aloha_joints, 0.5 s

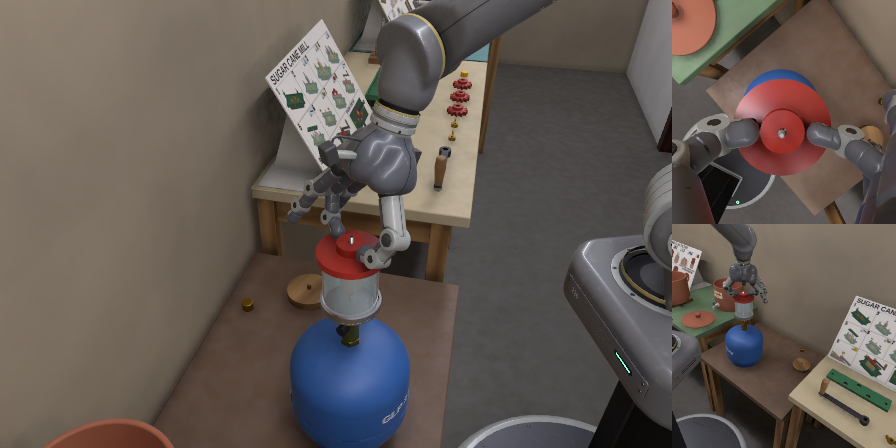R joints 33 -2 9 130 14 47 9, 480 -103 384, 33 16 -93, 44 -90 0, 42, tips 0 -35 158, 30 101 174, 0 31 160, -30 97 175. Torso joints 703. Base. Camera 569 497 865, -10 -80 -59, -99 12 -1
[0.573, -0.027, 0.150, 2.272, 0.241, 0.822, 0.153, 0.28, 0.000, -0.035, 0.158, 0.030, 0.101, 0.174, 0.000, 0.031, 0.160, -0.030, 0.097, 0.175, 0.703, 0.000, 0.000, 0.000]

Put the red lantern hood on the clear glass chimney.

[0.572, -0.024, 0.151, 2.270, 0.240, 0.820, 0.155, 0.45, 0.000, -0.045, 0.165, 0.030, 0.123, 0.158, 0.000, 0.045, 0.169, -0.030, 0.122, 0.159, 0.702, 0.000, 0.000, 0.000]
